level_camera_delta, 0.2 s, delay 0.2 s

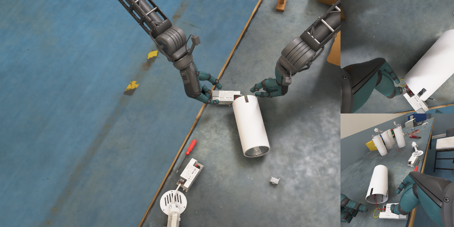R 50 1285 790, 77 64 -2, -22 23 -95, 19, tips 15 23 124, 15 72 125, 6 43 74, -10 40 66. L 177 1302 801, -81 58 11, -57 -82 5, 4, tips 15 -33 124, 16 -60 125, 7 -44 74, -10 -40 66. Base. Camera 1352, -7 87 49, 100 8 0

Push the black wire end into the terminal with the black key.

R500492491515513485486t500509500i500488500m500500501r500500500 L500500500500500500499t500501500i500500500m500500500r500500500 B500500500
